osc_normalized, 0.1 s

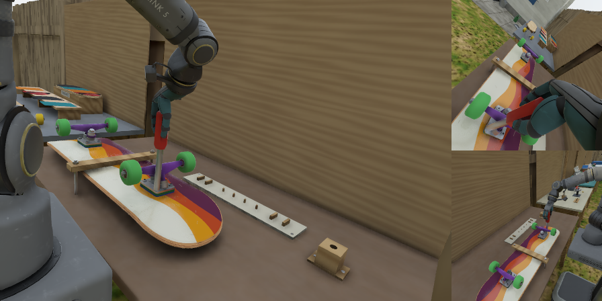R 367 99 234, -1 -1 -100, 23 97 -1, 22, tips 12 21 104, 18 55 105, 4 57 105. Base. Camera 33 -398 377, 72 64 -28, 68 -72 14

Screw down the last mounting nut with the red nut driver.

[0.002, -0.002, -0.006, 0.000, -0.012, -0.335, 0.82, 0.000, -0.012, 0.006, 0.000, 0.006, 0.000, 0.000, 0.012, 0.000, 0.000, 0.000, 0.000]
